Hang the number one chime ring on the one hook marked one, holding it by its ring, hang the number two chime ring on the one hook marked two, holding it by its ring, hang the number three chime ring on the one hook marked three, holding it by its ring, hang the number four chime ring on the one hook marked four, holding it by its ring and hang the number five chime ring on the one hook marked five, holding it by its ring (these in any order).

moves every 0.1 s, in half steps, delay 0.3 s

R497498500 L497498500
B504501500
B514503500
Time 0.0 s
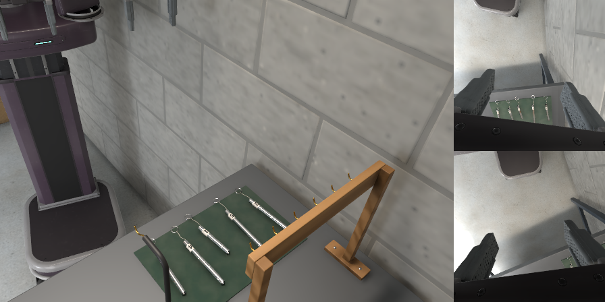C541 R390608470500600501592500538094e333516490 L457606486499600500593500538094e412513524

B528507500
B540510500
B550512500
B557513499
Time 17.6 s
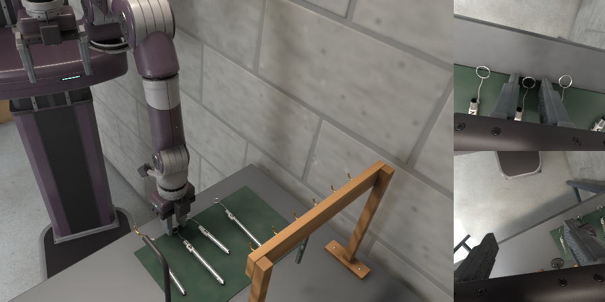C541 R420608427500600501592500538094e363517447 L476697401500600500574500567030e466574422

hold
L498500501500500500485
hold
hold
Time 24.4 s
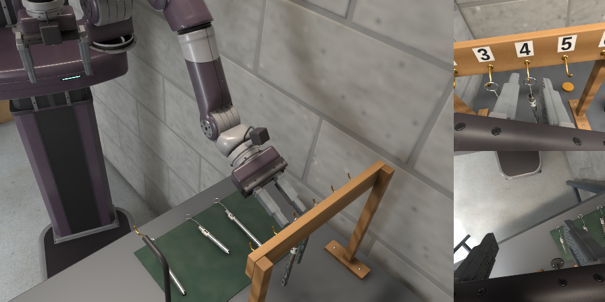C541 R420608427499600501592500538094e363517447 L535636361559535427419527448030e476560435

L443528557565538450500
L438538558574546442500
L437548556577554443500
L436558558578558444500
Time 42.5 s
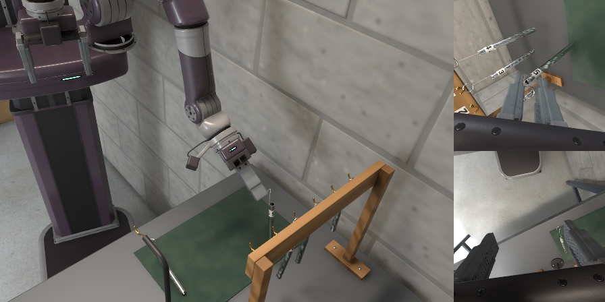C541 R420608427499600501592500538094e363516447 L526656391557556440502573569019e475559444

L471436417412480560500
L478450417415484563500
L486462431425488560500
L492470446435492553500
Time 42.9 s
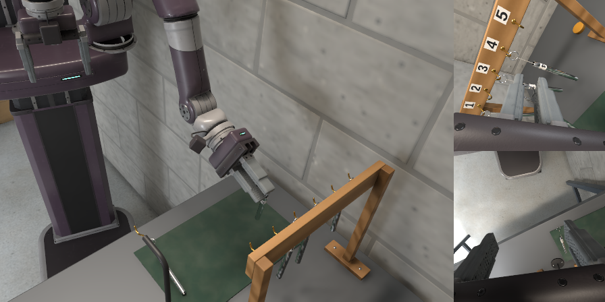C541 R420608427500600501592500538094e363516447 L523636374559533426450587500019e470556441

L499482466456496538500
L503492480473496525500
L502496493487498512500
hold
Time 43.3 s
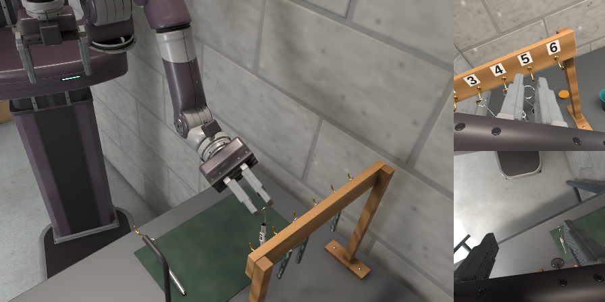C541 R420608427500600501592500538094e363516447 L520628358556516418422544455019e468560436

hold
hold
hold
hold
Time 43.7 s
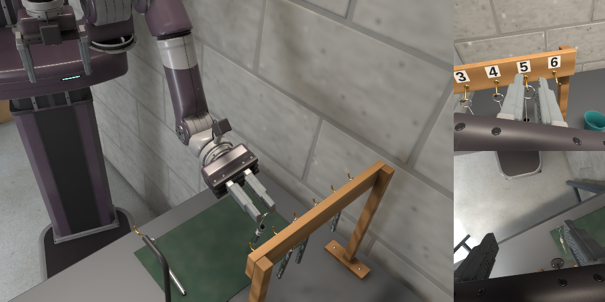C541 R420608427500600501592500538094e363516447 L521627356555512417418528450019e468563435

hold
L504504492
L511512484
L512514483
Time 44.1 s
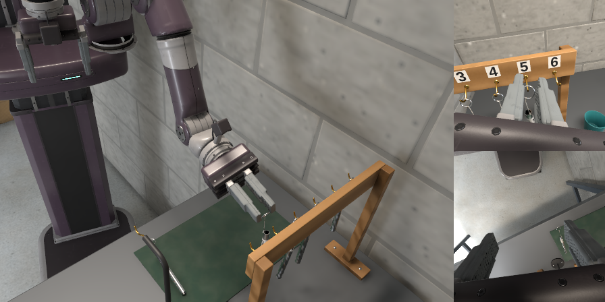C541 R420608427500600501592500538094e363516447 L521627356555512418419529450019e468563435

L509510488
L507506492
L504508495
L504508495
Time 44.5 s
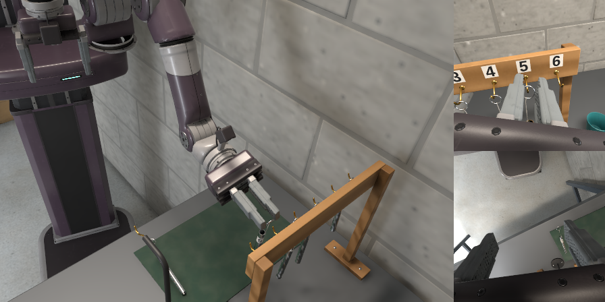C541 R420608427500600501592500538094e363516447 L523629353555512418419529450019e470566433

L502510496
L500508497
L499506498
hold
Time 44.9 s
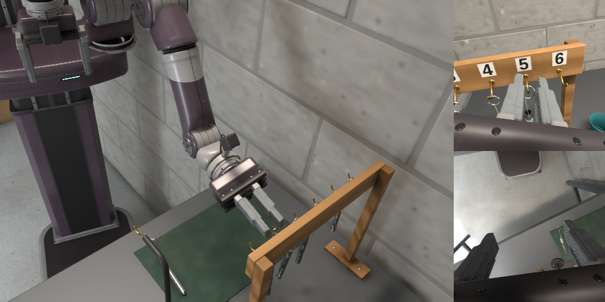C541 R420608427500600501592500538094e363516447 L525632351555512418419529450019e471569432

hold
hold
hold
hold
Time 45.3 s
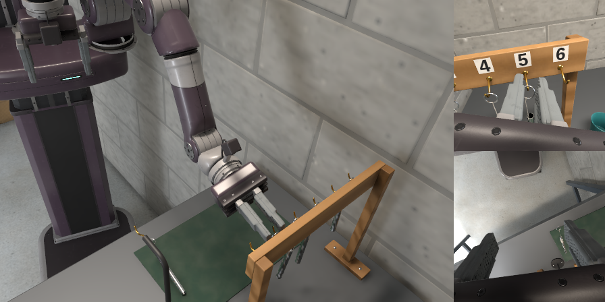C541 R420608427500600501592500538094e363516447 L526633350555512418419529450019e471571432

L496496501
hold
hold
L497498502
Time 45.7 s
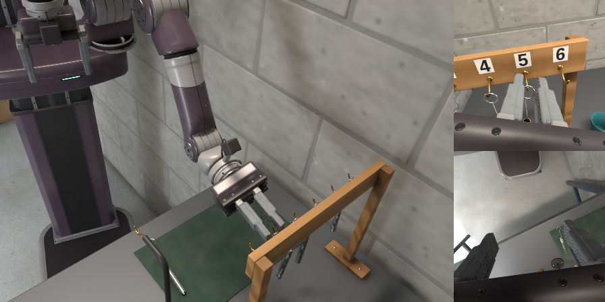C541 R420608427500600501592500538094e363516447 L526633350555512418419529450019e471571432

hold
hold
hold
hold
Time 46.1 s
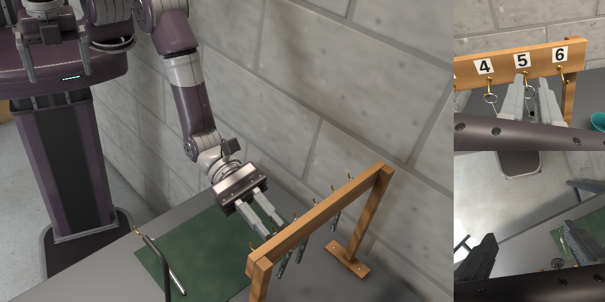C541 R420608427500600501592500538094e363516447 L525633350555512418419529450019e471571432

hold
hold
hold
L498496501500500500511
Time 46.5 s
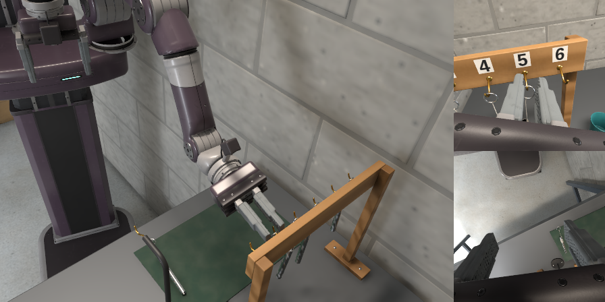C541 R420608427500600501592500538094e363516447 L525633350555512418419529450019e471571432

hold
hold
hold
L496498501
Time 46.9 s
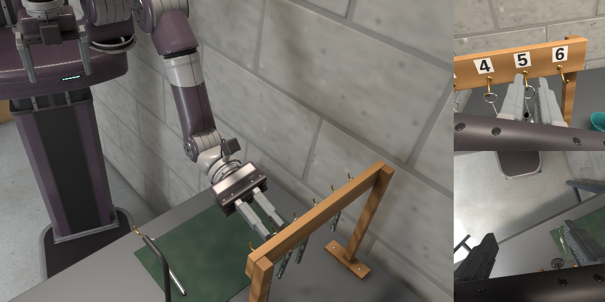C541 R420608427500600501592500538094e363516447 L525633350555512418418529450021e471571432

L494498505
L488496511
L479496523505502494500
L468498531515504486500
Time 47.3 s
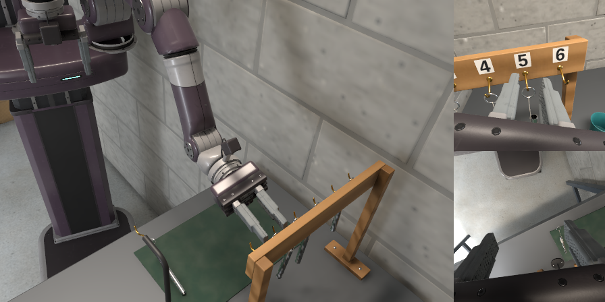C541 R420608427500600501592500538094e363516447 L525633350555512418418529450030e471571432

L457504539531508472500
L446514545548514457500
L437528549562522446500
L431540548574530438500
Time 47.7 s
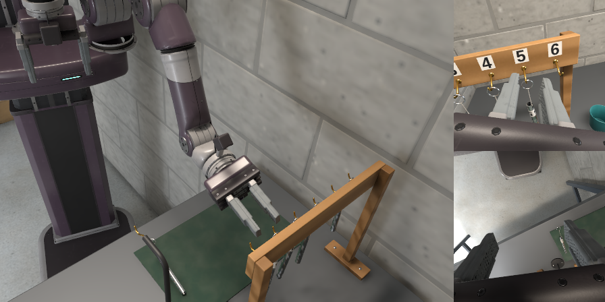C541 R420608427499600501592500538094e363516447 L523633354555513417419533451030e469567433

L429550542580536436500
L427560539580542436500
L427564539576550438500
L427566539575558440500
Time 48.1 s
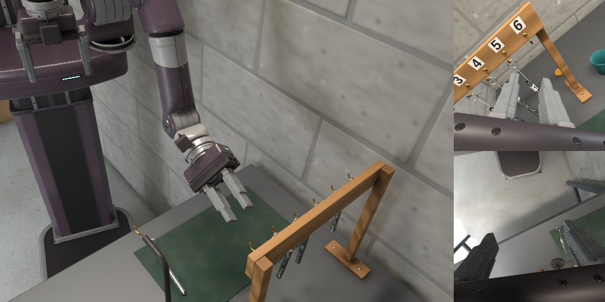C541 R420608427499600501592500538094e363516447 L511638364551526418432571480030e465560436

L429566538572562442500
L429564538568568444500
L427566539567572446500
L428564541563576451500
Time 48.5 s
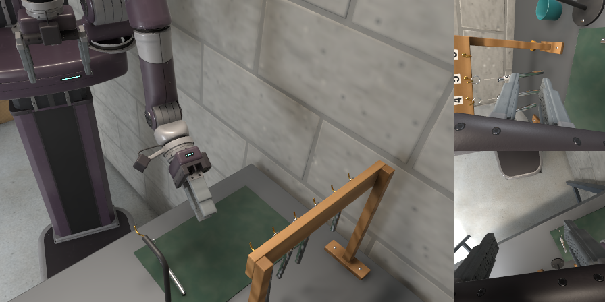C541 R420608427499600501592500538094e363516447 L495652373541551425484585550030e461558436

L430566540560574463500
L433566537559564479500
L438568534563548498500
L447566529569528516500
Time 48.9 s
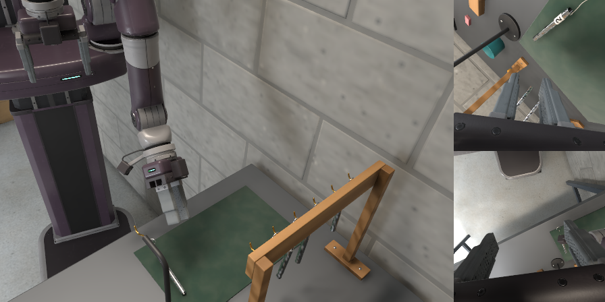C541 R420608427500600501592500538094e363516447 L480667382529571436547547574030e457559433

L461560521568514524500
L474550515561506525500
L483538510545502517500
L489524506526500508500
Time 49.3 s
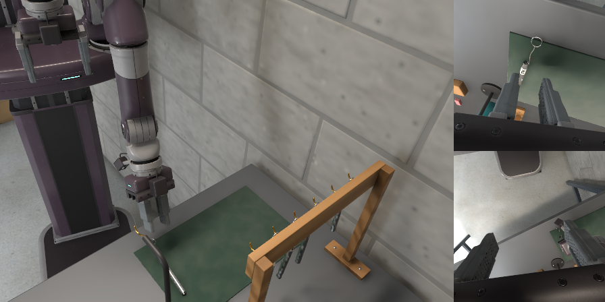C541 R420608427500600501592500538094e363516447 L468682389513593466575513565030e453562428

L495512504511500504500
hold
L500500503500500500500
hold
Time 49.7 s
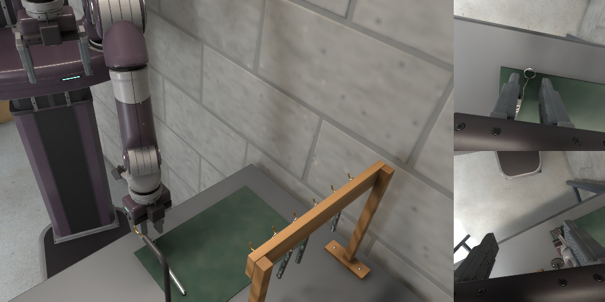C541 R420608426500600501592500538094e363516447 L464690391501600499576500564030e454571421

hold
hold
hold
hold
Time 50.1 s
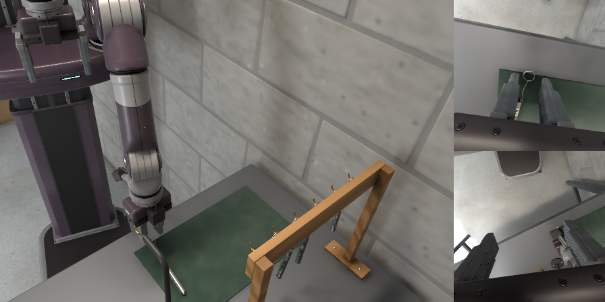C541 R420608427500600501592500538094e363516447 L464691391500600500577500564030e454572421

L498508501500506500500
L498518501500512500500
L500524503500514500500
L498524504500514500500
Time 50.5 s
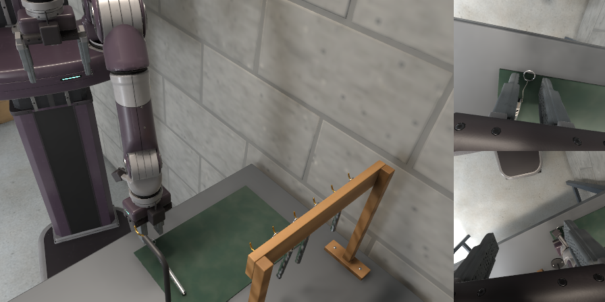C541 R420608427500600501592500538094e363516447 L464691391500600500577500564030e454572421

L498520501
L498514501
L498508501
L498504501
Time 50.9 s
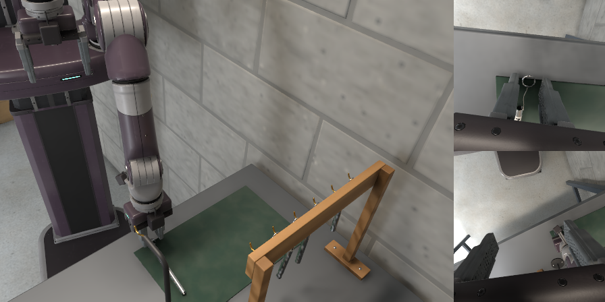C541 R420608427500600501592500538094e363516447 L464696391500600501582500557030e454576420

hold
hold
hold
hold
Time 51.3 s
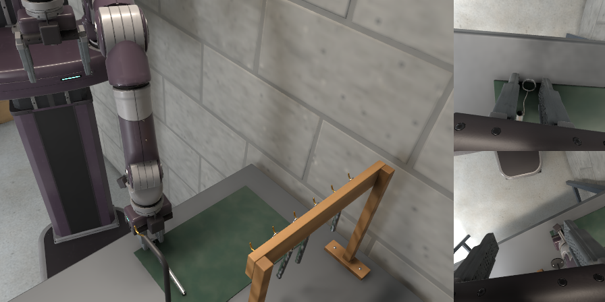C541 R420608427500600501592500538094e363516447 L464698391500600500583500556030e455579419

hold
hold
hold
hold
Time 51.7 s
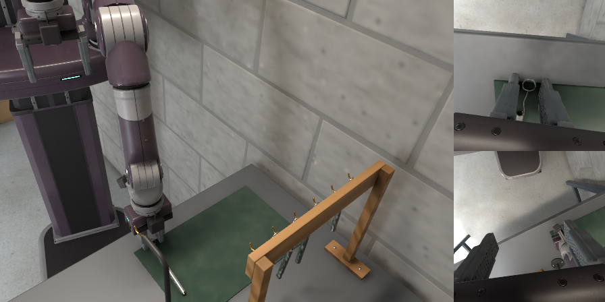C541 R420608427500600501592500538094e363516447 L464698391500600500583500556030e455579419

hold
L498502501499500498485
hold
L498502501500500500500
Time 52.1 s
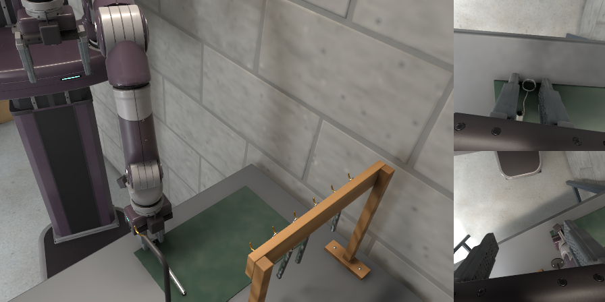C541 R420608427500600501592500538094e363516447 L464698391500600500583500556030e455579419

hold
L498496501
L502486499496500498500
L504466492488500497500
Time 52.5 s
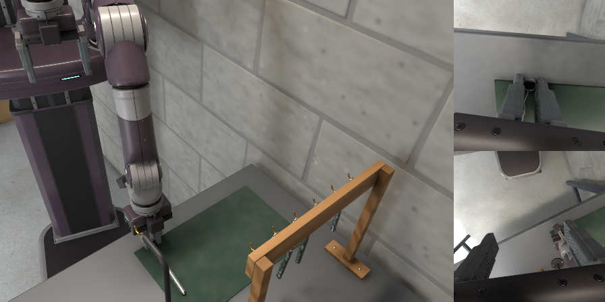C541 R420608427500600501592500538094e363516447 L464698391500600500583500556019e454579419

L509446486473498490500
L517430475459498485500
L524414465446498480500
L535408454442502476500
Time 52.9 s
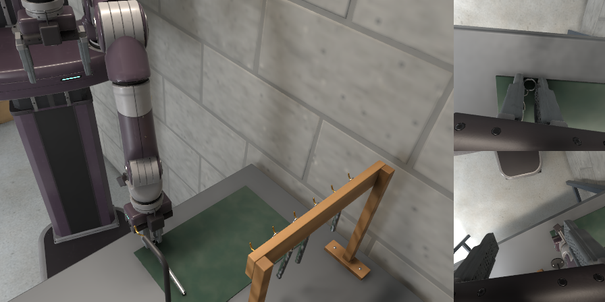C541 R420608426500600501592500538094e363517447 L464695390501600496583501556019e454575420

L546418441449512471500
L553434434464526465500
L559440429480542453500
L559444439496554444500
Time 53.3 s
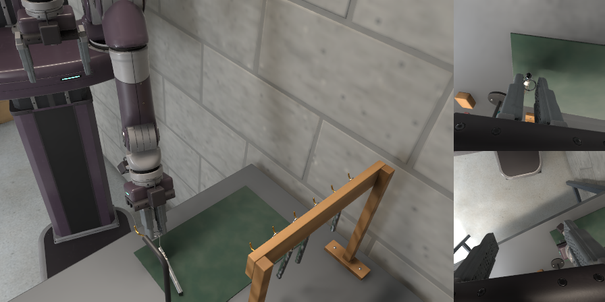C541 R420608427500600501592500538094e363516447 L469678383514591461583511554019e454561428

L558438457506562434500
L560432480510564426500
L566428506514560422500
L576430526518552420500
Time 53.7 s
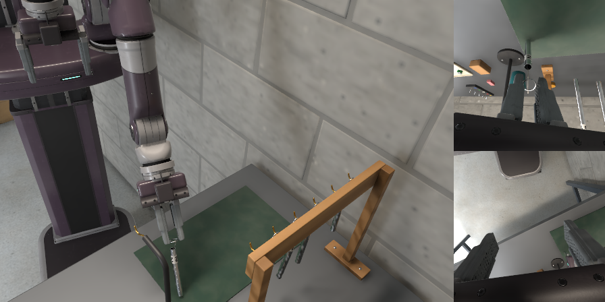C541 R420608426500600501592500538094e363517447 L481666368525576440596489527019e456559430

L595440537522546419500
L607450543526540418500
L614454543531536417500
L615454544535532417500
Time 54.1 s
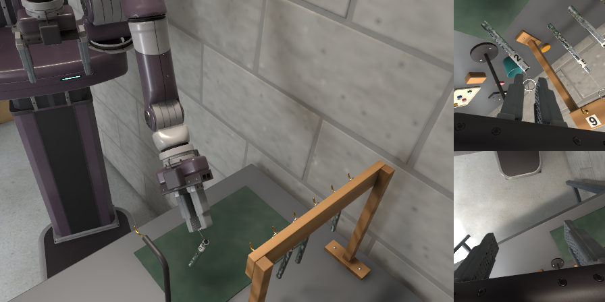C541 R420608427500600501592500538094e363516447 L496651368536565433577439482019e460553435

L613454545540528416500
L609454543544526415500
L603458535549526419500
L593464525551524425500
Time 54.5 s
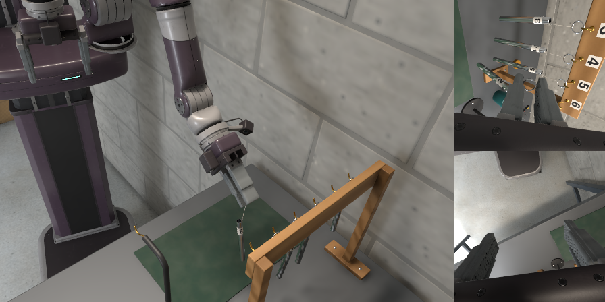C541 R420608427500600501592500538094e363516447 L520641376552552433521416451019e469551442

L576472516547520435500
L558478507539514449500
L536488498527510465500
L518494494516506481500
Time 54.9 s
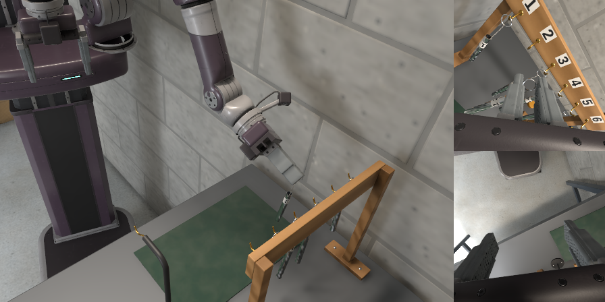C541 R420608427500600501592500538094e363516447 L543633383566539436463442427019e476553447

L505496496506502491500
hold
hold
hold
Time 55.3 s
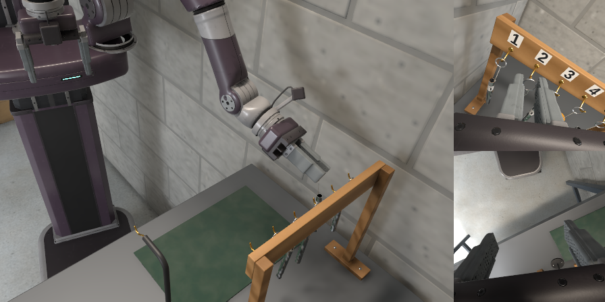C541 R420608427500600501592500538094e363516447 L552630383571533438445471422019e480557447

hold
hold
L504504492
L512510483
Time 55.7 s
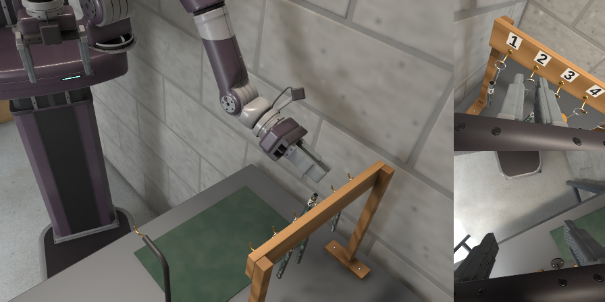C541 R420608427500600501592500538094e363516447 L552630383571532438444472422019e480557447

L512510483
L508508487
L506508491
L504506492
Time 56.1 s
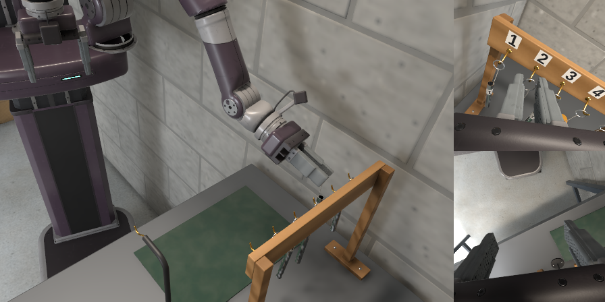C541 R420608427500600501592500538094e363516447 L554631381571532438444472422019e481559446

L502506493
L502508496
L500508497
L499506498
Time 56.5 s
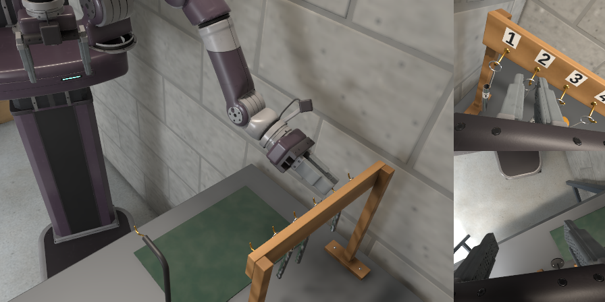C541 R420608427500600501592500538094e363516447 L556634378571533438444472422019e482563444

hold
hold
hold
hold
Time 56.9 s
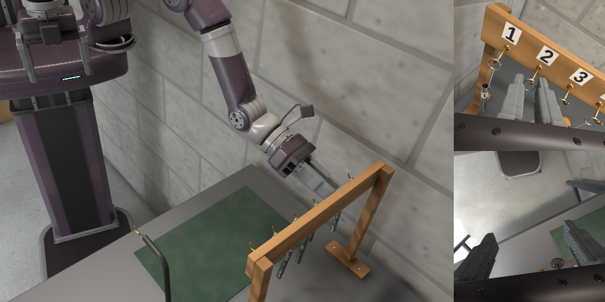C541 R420608427500600501592500538094e363516447 L557636377571532438444472422019e483565444

hold
hold
L497498502500500500511
hold
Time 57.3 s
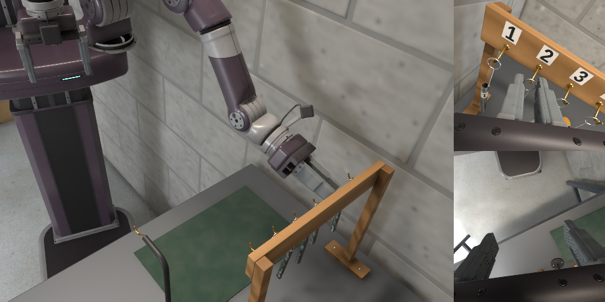C541 R420608427500600501592500538094e363516447 L557636377571532438444472422019e483565444

hold
hold
L497496502
L492494506
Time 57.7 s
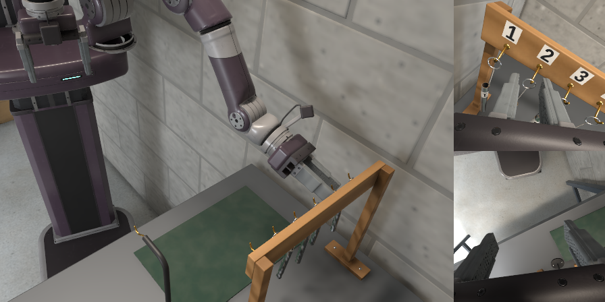C541 R420608427500600501592500538094e363516447 L557636377571533438444472422030e483565444

L486492511
L474490519
L464486529
L454482539
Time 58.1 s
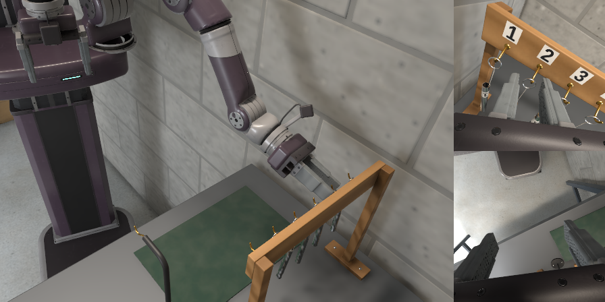C541 R420608427500600501592500538094e363516447 L556636378571533438444472422030e482564444

L445478546
L441478548
L443480547
L450482540
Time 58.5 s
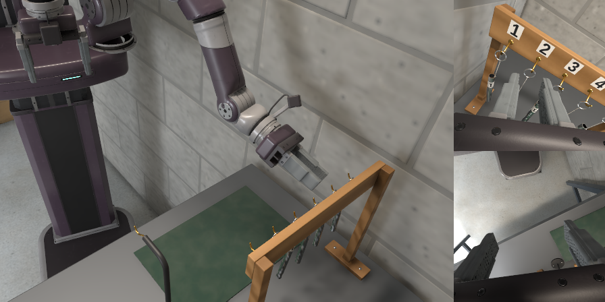C541 R420608427499600501592500538094e363516447 L551634382571532438444472422030e479558446

L459486533
L471490521
L482492513
L490496507
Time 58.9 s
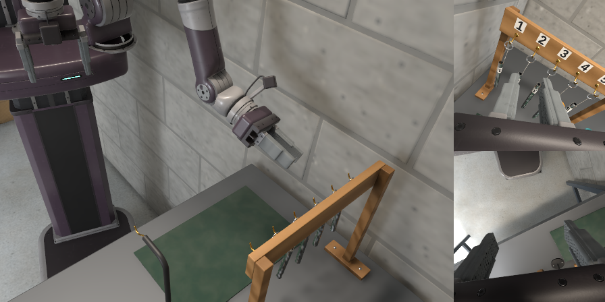C541 R420608427499600501592500538094e363516447 L538630394571532438444472422030e474550451

hold
hold
L496496501
hold
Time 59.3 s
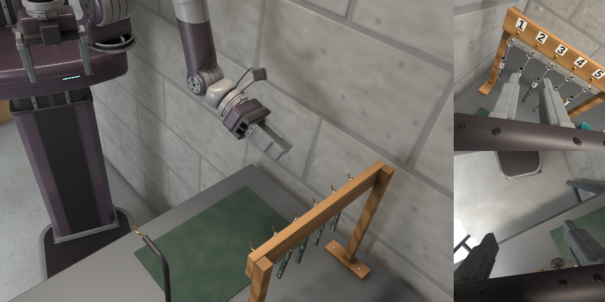C541 R420608427499600501592500538094e363517447 L534629397571533438444472422030e472548453

hold
hold
hold
hold
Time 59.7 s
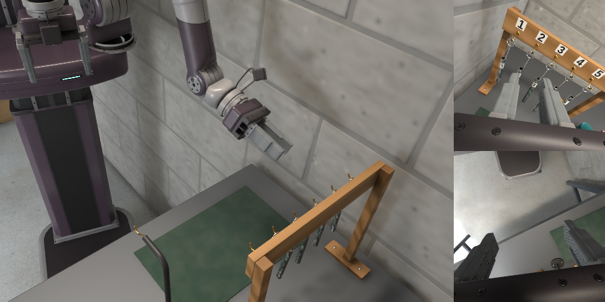C541 R420608427499600501592500538094e363516447 L534629397571533438444472422030e472548453

hold
hold
hold
hold
